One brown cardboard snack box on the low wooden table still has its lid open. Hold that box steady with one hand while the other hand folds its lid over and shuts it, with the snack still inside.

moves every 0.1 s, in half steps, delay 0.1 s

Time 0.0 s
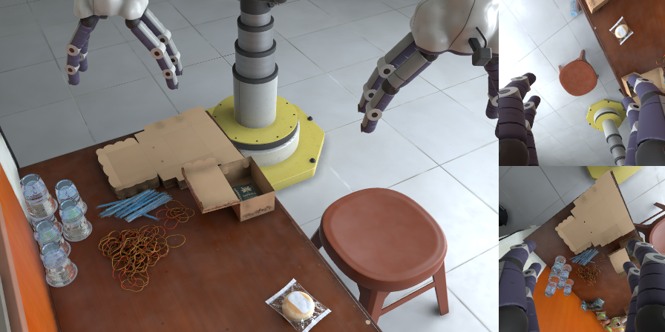C543 R425653499500600500600500491201t529383735i529616735m471616735r471384735e346571585 L581632427500600500400500509202t529617735i529383735m471383735r471617735e662570509

hold
Rt500512505i500494503m500494503r500506503
Rt500558516i500470511m500470511r500530511
Rt500609511i500435516m500435516r500565516
Rt500642483i500421512m500421512r500579512
Rt500620462i500429504m500429504r500571504
Rt500568467
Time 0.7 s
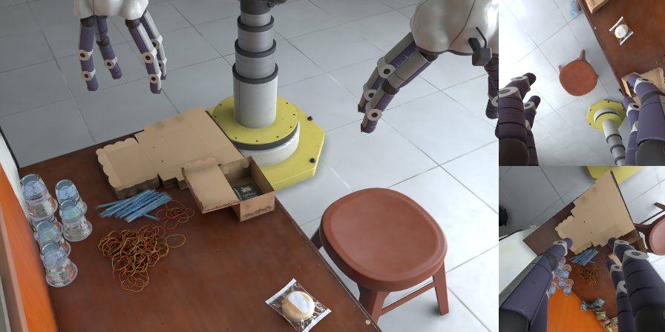C543 R426653499500600500600500491000t529528734i529545752m471538751r471462751e345571585 L581632427500600500400500509202t529617735i529383735m471383735r471617735e662570509

Ri500486499m500488500r500512500
Rt498526481i500473497m500498499r500502499
Rt492510491i500456482m500493487r500507487
Rt481486500i500458458m500487459r500513459
Rt475467503i500470431m500497432r500503432
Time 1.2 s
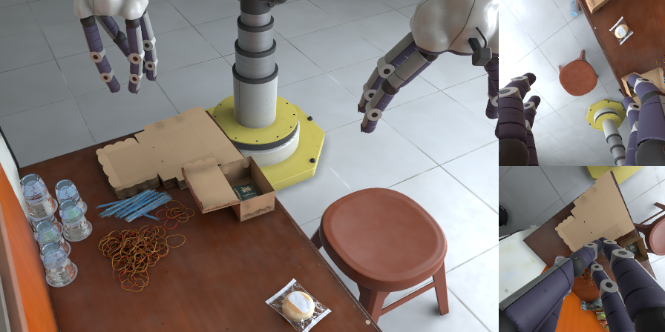C543 R426653499500600500600500491000t524532731i529544745m471511735r471489735e346571585 L581632427500600500400500509202t529617735i529383735m471383735r471617735e662570509

Rt479471503i500471433m500506440r500494440
Rt493484500i500489454m500507463r500493463
Rt495491499i500507490m500504491r500496491
Rt496494500i500505495m500503496r500497496
Rt497496501i500503496 Lt500499500i500501500m500501500r500499500
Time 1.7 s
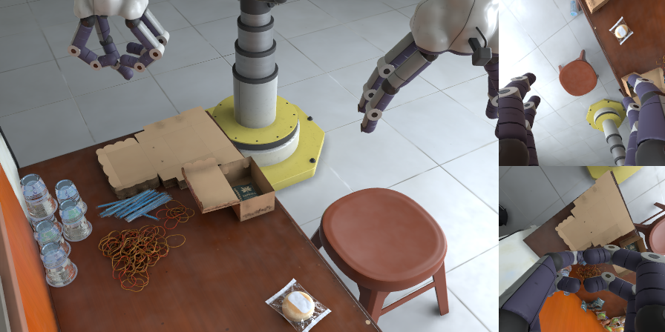C543 R426653499500600500600500491000t502500733i529518679m471517677r471483677e346571585 L581632427500600500400500509202t529617735i529383735m471383735r471617735e662570509

R503504495500498498500t499499502i500500496 L490508509500494500500t500488500i500512500m500512500r500488500
R508512490497494497500t500501501i500499498m500500499r500500499 L477520522500486502500
R511520485495490495500t500501500 L459534535502480501500t500490500i500511500m500511500r500489500e503520495
R514524480492488492500 L449542545503472503500t500494500i500511500m500511500r500489500e502526491
R513526478492486492500t500501500 L444548550503468503500t500495500i500504500m500504500r500496500
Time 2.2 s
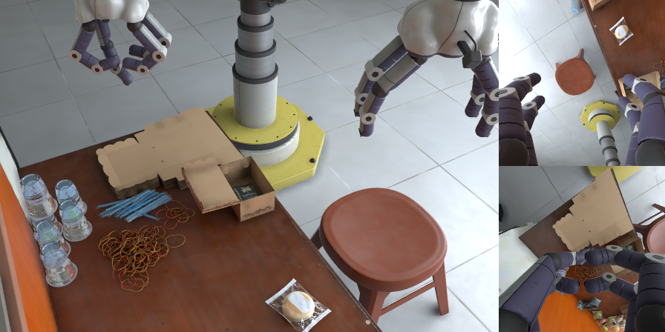C543 R428657495504600497600496498000t500499734i529519674m471518674r471482674e345575585 L572639434499600501400499492179t529603735i529398735m471398735r471601735e663573508

R515524478489484490500i500499499 L442548551503466505500t500494500i500504500m500504500r500496500
R515526478489484490500 L442550551503466505500t500501500
R513530478489486490500t500501500 L442552551504466507500t500498501i500512501m500512501r500488501e497504497
R513528478489486488500 L444550549504466507500t500498500i500503500m500503500r500497500e499514494
R511526479489484488500 L447548546506466507500t500495499e500526490
